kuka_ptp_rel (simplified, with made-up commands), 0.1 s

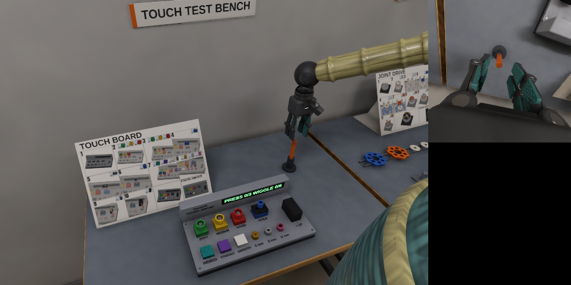R joints 114 42 50 97 -74 -66 43, 782 -263 192, -1 0 -100, -4 100 0, 45. Torso joints 742. Base. Camera 52 279 799, 76 -22 -61, -29 -96 -1

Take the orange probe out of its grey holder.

PTP_REL {A1 -0.05, A2 -0.03, A3 -0.04, A4 -0.04, A5 -0.02, A6 0.07, A7 0.00}
